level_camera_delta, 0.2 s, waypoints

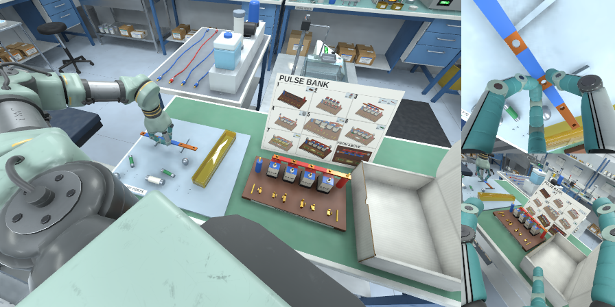R 376 299 -48, -33 12 94, 94 11 32, 142, tips 0 -82 147, 71 41 147, -71 41 147. L -256 569 520, 2 100 5, 38 -5 93, 6, tips 0 19 146, 3 -6 142, -4 -6 141. Base. Head 39 51. Camera 631, 0 78 63, 100 0 0

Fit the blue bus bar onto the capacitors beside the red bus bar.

R500500500500500500500 L537468489499527502517t500470481i477519477m523517479 B500500500
